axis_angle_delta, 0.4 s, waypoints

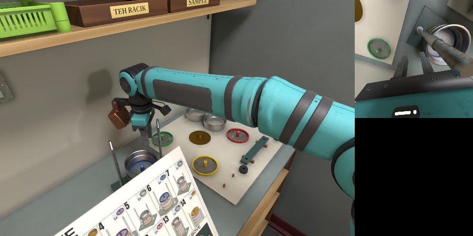R 791 214 944, -2 -2 -100, -76 65 0, 33. Base. Camera 252 413 1407, 71 -43 -56, -54 -84 -3

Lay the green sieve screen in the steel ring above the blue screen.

position: 11.5 -11.2 -8.7; rotation: 0.05 -0.04 1.00 24.4
base: 0.0 0.0 0.0
